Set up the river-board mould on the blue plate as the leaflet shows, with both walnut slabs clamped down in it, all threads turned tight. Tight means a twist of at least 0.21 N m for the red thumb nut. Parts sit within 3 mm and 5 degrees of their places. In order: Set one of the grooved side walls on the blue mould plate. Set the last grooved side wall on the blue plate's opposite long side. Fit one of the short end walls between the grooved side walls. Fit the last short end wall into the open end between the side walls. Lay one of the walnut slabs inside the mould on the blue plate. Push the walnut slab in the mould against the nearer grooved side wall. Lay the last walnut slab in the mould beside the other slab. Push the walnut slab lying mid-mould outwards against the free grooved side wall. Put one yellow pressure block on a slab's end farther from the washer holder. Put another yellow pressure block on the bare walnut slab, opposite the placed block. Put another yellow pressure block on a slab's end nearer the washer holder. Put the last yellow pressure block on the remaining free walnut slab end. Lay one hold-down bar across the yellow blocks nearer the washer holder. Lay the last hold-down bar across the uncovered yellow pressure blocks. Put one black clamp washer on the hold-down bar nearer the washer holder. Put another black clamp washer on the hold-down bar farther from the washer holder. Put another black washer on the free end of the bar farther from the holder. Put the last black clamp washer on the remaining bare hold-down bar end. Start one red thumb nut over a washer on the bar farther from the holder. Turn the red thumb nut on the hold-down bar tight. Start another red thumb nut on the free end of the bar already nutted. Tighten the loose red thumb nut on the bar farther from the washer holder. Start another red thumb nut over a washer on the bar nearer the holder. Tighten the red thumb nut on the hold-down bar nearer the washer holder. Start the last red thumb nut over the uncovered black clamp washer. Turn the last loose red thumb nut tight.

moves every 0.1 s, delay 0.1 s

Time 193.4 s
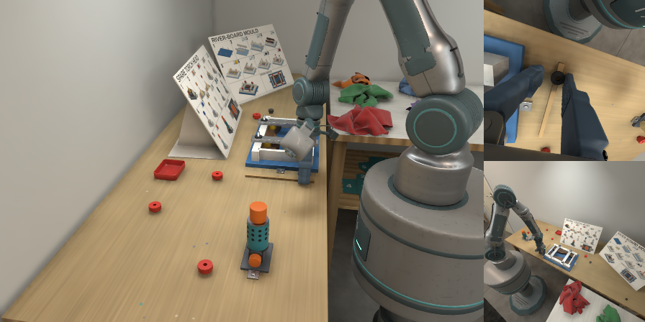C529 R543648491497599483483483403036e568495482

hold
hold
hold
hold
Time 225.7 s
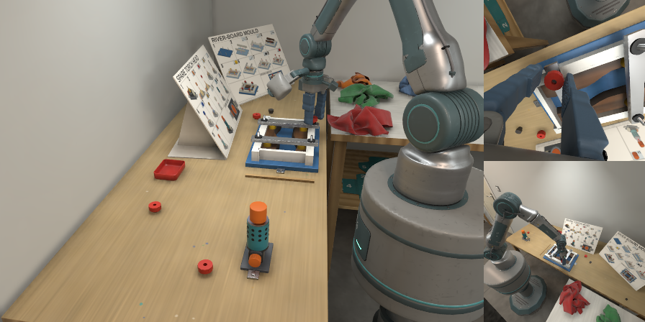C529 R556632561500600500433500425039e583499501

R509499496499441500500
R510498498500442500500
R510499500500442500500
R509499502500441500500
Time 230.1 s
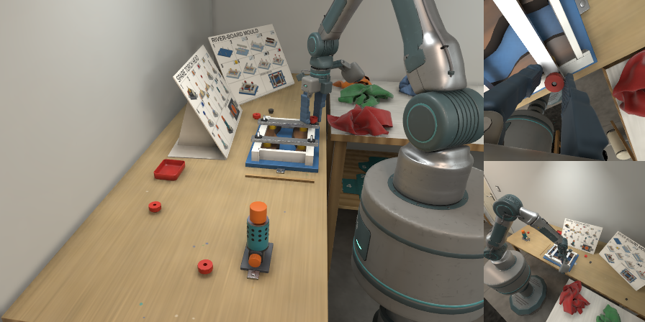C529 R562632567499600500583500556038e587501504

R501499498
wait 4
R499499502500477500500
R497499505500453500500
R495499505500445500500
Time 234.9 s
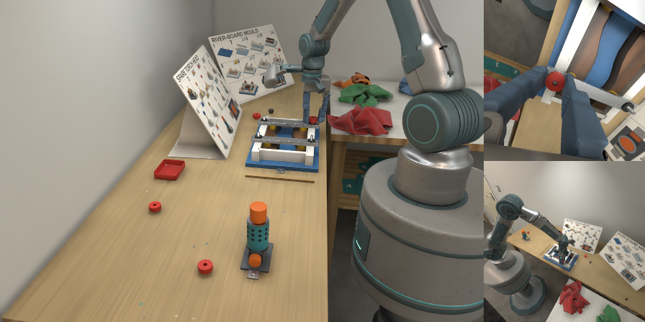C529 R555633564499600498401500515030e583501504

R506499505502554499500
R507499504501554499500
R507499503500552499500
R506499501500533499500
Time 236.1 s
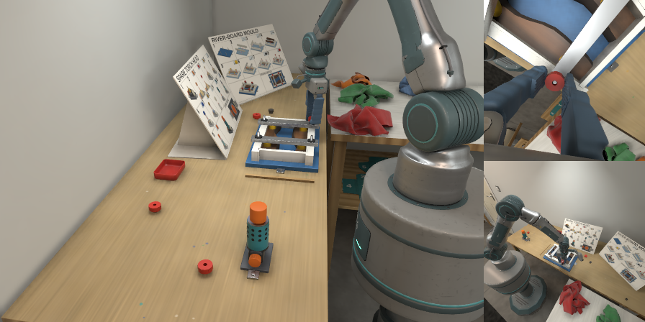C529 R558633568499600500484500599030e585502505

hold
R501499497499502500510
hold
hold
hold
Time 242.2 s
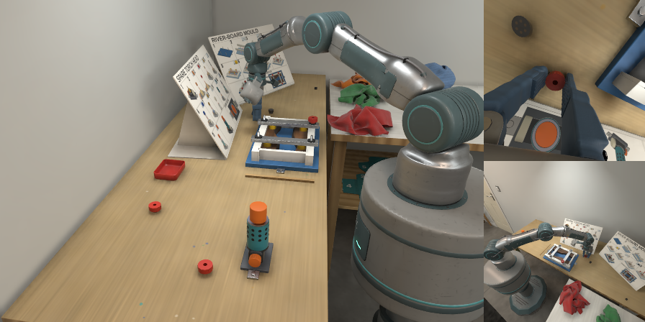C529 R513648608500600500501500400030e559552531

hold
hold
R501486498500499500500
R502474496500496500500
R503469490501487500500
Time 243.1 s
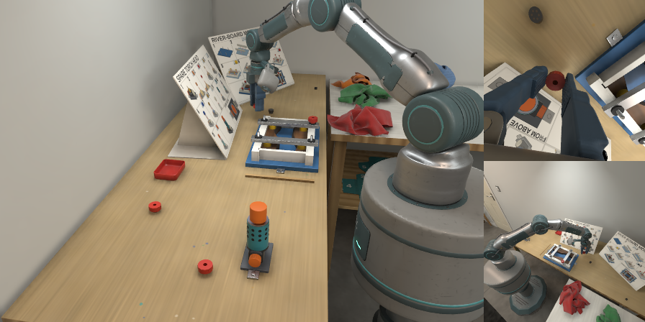C529 R515635600499600501541501409030e561537525

R508486470499457499500
R508486469500457499500
R509486469500457500500
R509486470499457500500
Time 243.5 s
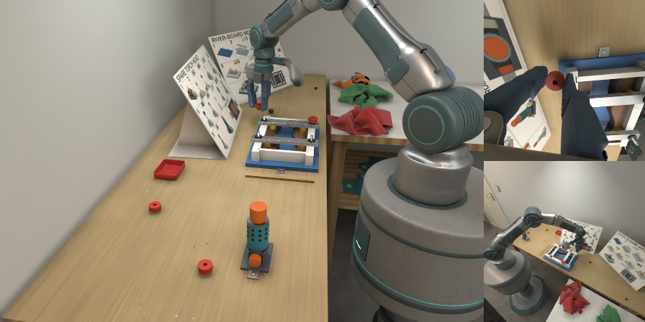C529 R518630587500600501589501454030e564523517

R508486471499458499500
R507488474500463499500
R506491477500469500500
R504498485500480500500
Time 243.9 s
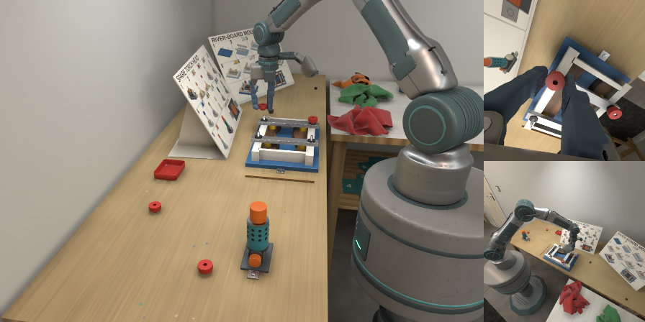C529 R521625575500600501599500511030e567512508

R502505493500491500500
R501505497499497500500
hold
R501499499
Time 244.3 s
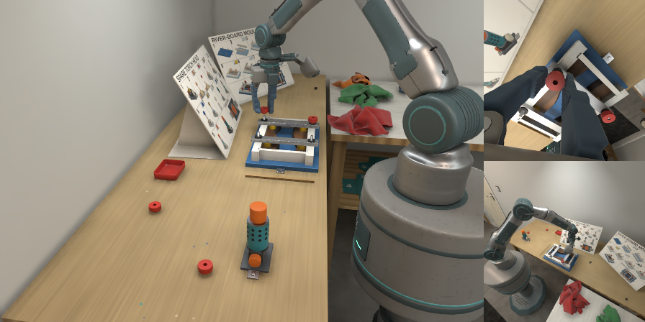C529 R522626572500600500597500525030e567510507

R501499499
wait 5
R501500498
R501503498
R500505498501499500500
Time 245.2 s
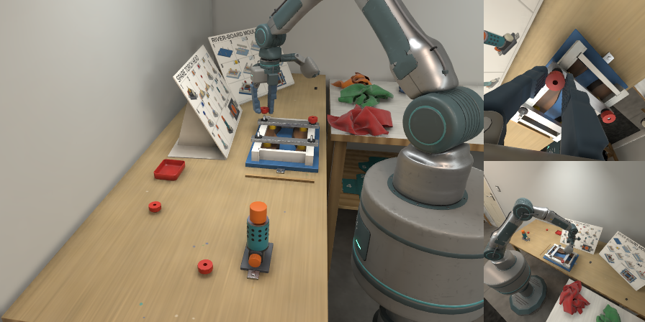C529 R522627572500600500597500525030e567510507

R500506499
R501503499500500500500
R501503499
hold
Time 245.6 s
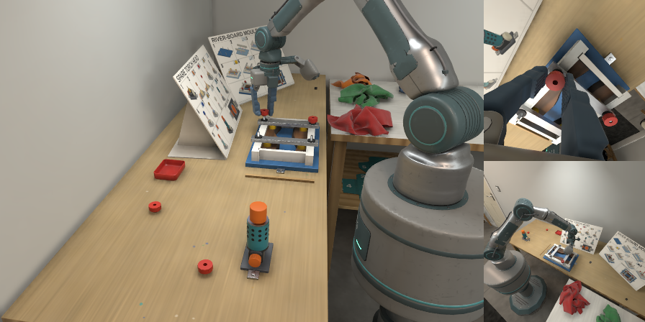C529 R522629572500600500597500526030e567511507

hold
R501501499
R501504498500504500500
R501504496500524500500
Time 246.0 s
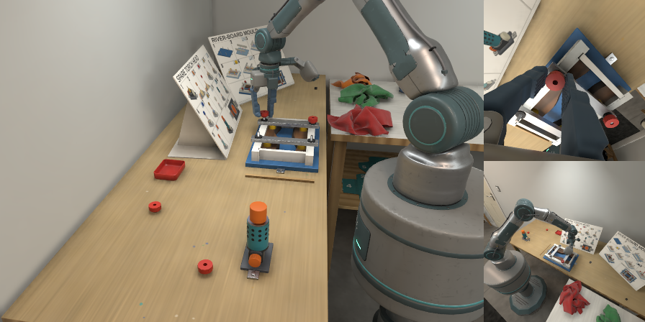C529 R522630572500600500597500525030e566512508

R501500493501546500500
R499500492501556500500
R497500492500558501500
R496500493500558501500
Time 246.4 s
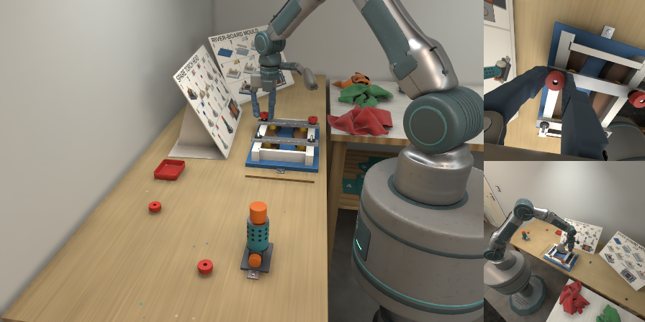C529 R522631570501600501595500468030e566511507

R495500494500558501500
R494500495500558501500
R493500497501558501500
R493500499501557501500
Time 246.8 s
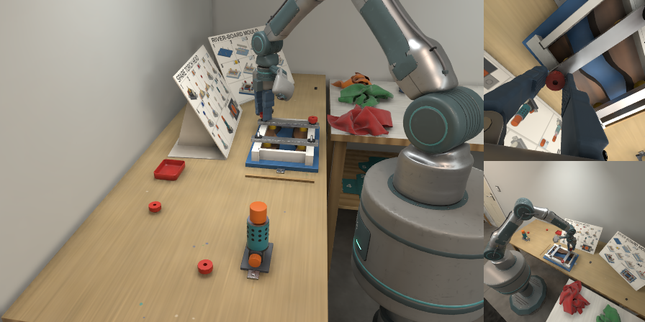C529 R520631568501600500536499407030e565511506

R493500500501557501500
R493500502502558501500
R494500503502558501500
R495500505502558501500
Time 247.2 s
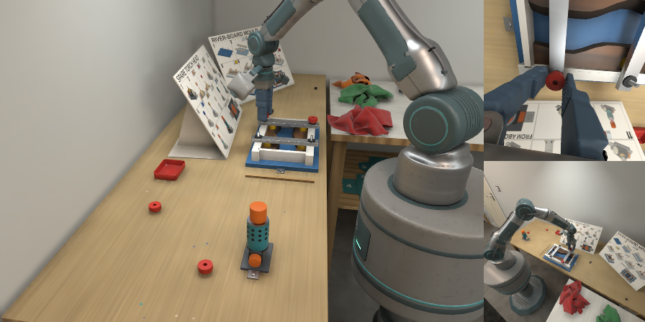C529 R516631568501600499451500413030e563513506

R496500506501558500500
R498500507501558500500
R499500507502558500500
R501500507502558500500
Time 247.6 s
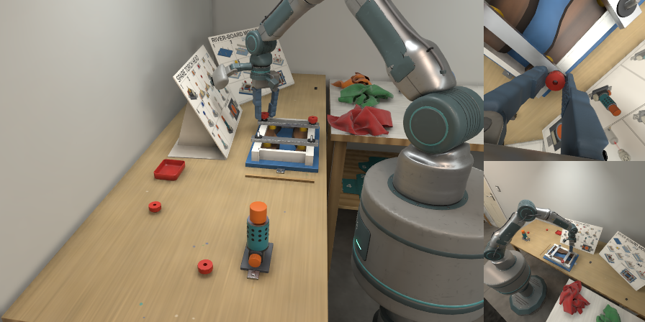C529 R515631570500600499402500482030e562515508

R503500507502558500500
R504500506501558500500
R505500505501557499500
R507500504501557499500
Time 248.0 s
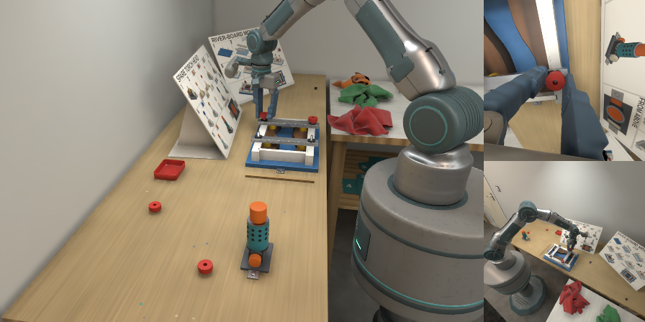C529 R515631574499600499424500565030e563516510

R507500502501558499500
R508500501501559499500
R508500499501558499500
R508500497501558499500
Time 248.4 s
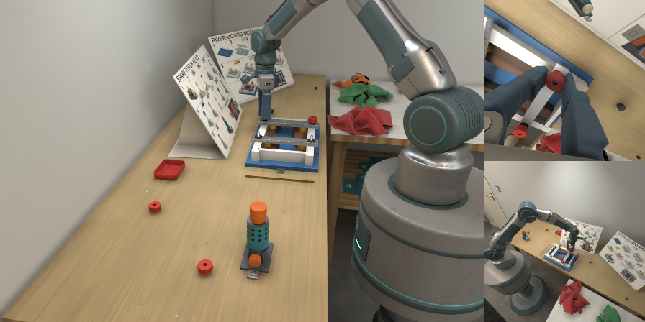C529 R518631575499600499501501600030e564515510

R507500496501554499500
R504500497501534499500
hold
R501500499500502499500
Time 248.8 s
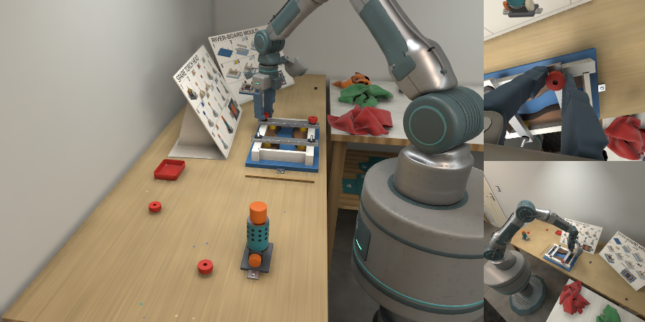C529 R521631574499600500567501575030e566514509

hold
hold
R500499499501500499510
R500499499501500499509
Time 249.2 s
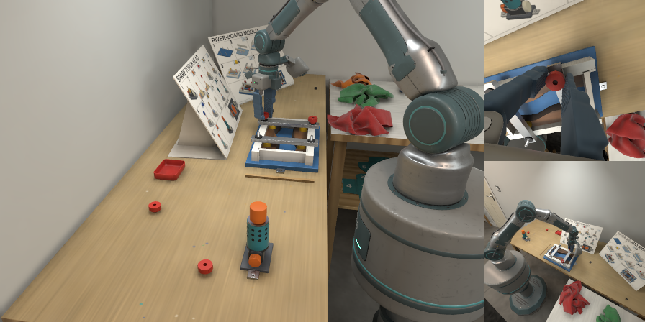C529 R521631574499600500568501573030e566514509

hold
hold
R500499499500495500500
R499499501500475500500
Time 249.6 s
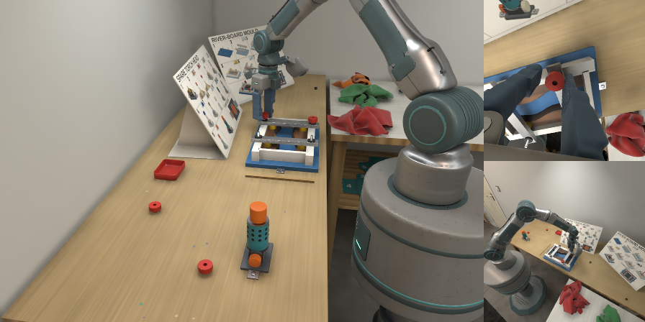C529 R521631574500600500568500574039e566514509

R496498503500453500500
R494498503500443500500
R493498501500441500500
R492498498500441500500
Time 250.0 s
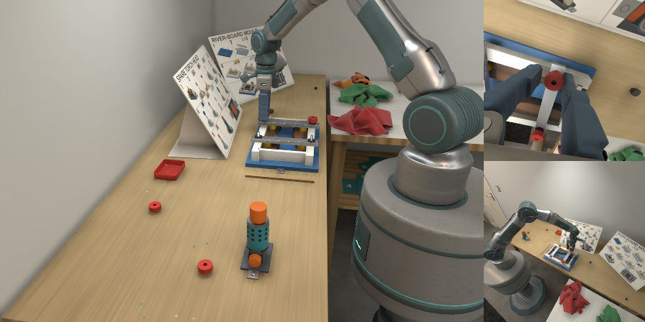C529 R518632575500600500504500600039e564515510

R492499496500441500500
R494499494500441500500
R495498493499441501500
R496498492499441501500
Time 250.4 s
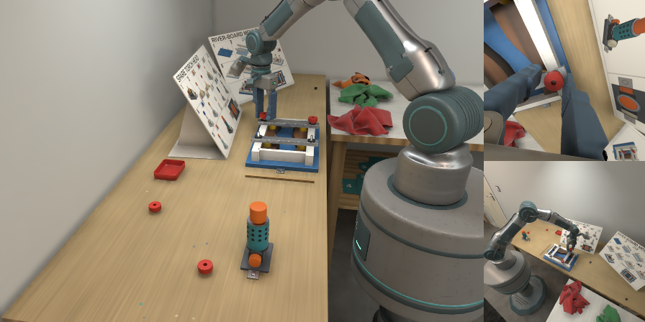C529 R515632574501600500424500565039e562516510

R498499491500442500500
R500499490500442500500
R502498490499441500500
R504498491499441500500
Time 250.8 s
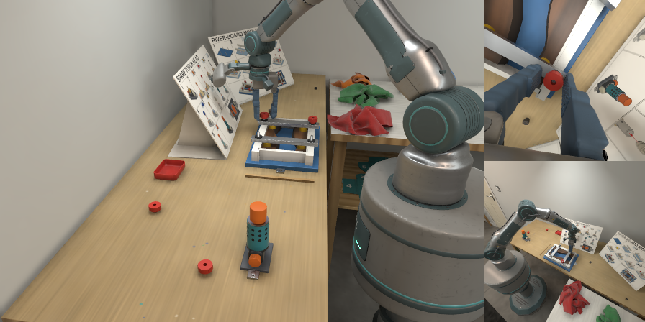C529 R514632570500600501402500482039e562515508

R505498492499442500500
R507498492499442500500
R508499494499441500500
R509498496499441500500
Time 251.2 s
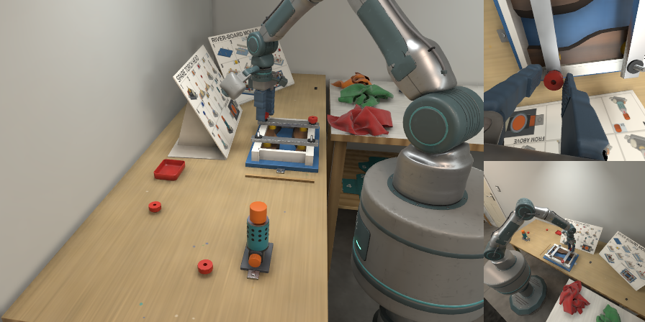C529 R516631567500600500453500412039e563512506

R510498498500441500500
R510498500500442500500
R509499501500442499500
R508499504500441499500
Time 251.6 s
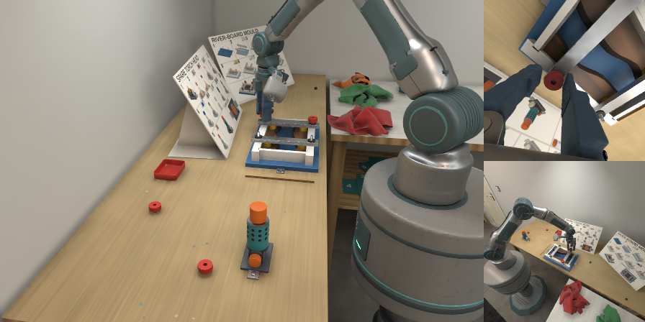C529 R520631567499600500539501408039e565510505

R507499505500441499500
R506498506500441499500
R504498507500441500500
R501499507500442500500
